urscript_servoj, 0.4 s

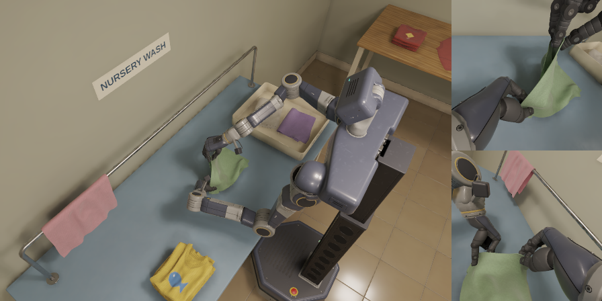R joints 7 83 -102 78 48 -40 53, 549 124 987, 13 11 -99, 75 64 17, 0, tips 15 38 126, 25 50 126, 6 53 127, -10 43 56, -22 42 51. L joints 28 24 -10 66 -128 86 166, 494 180 855, -34 -67 -66, -94 24 24, 0, tips 14 -36 125, 24 -49 125, 7 -50 126, -10 -43 56, -22 -42 51. Torso joints 655. Base. Camera 3 851 2218, 33 -52 -79, -82 -57 3
servoj([0.1269, 1.4431, -1.7860, 1.3640, 0.8443, -0.7047, 0.9223]) # right
rq_move(255) # right
set_thumb([0.015, 0.038, 0.126]) # right
set_index([0.025, 0.050, 0.126]) # right
set_middle([0.006, 0.053, 0.127]) # right
set_ring([-0.010, 0.043, 0.056]) # right
set_little([-0.022, 0.042, 0.051]) # right
servoj([0.4855, 0.4176, -0.1777, 1.1486, -2.2358, 1.4997, 2.9027]) # left
rq_move(255) # left
set_thumb([0.014, -0.036, 0.125]) # left
set_index([0.024, -0.049, 0.125]) # left
set_middle([0.007, -0.050, 0.126]) # left
set_ring([-0.010, -0.043, 0.056]) # left
set_little([-0.022, -0.042, 0.051]) # left
set_torso([0.655])
set_base([0.000, 0.000, 0.0000])

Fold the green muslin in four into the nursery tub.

servoj([0.1278, 1.4445, -1.7848, 1.3646, 0.8453, -0.7054, 0.9215]) # right
set_thumb([0.016, 0.058, 0.118]) # right
set_index([0.022, 0.042, 0.122]) # right
set_middle([0.006, 0.042, 0.121]) # right
set_ring([-0.011, 0.043, 0.056]) # right
set_little([-0.021, 0.041, 0.052]) # right
servoj([0.4837, 0.4250, -0.1772, 1.1232, -2.2341, 1.4877, 2.8877]) # left
set_thumb([0.017, -0.055, 0.118]) # left
set_index([0.021, -0.040, 0.121]) # left
set_middle([0.006, -0.041, 0.122]) # left
set_little([-0.021, -0.042, 0.051]) # left
set_base([0.000, 0.000, -0.0001])
